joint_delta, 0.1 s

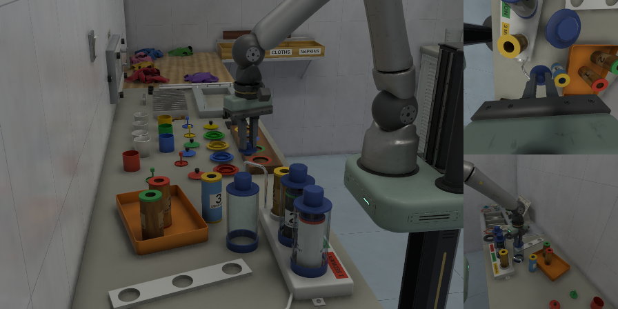R joints -14 10 -5 119 1 51 -102, 439 62 227, -1 0 -100, 94 34 -1, 16. Torso joints 579. Base. Camera 635 1209 660, -12 -92 -37, -99 13 0

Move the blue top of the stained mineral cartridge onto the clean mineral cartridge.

R526578487425513494501492
